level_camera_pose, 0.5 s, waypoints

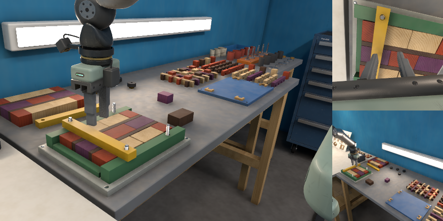R -132 260 573, 0 100 0, 36 0 93, 38. Base. Camera 351, 3 38 92, 100 -7 0
R467565393500600500536500593038 B500500500

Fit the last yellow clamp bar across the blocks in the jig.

R452565424500600500461500592038
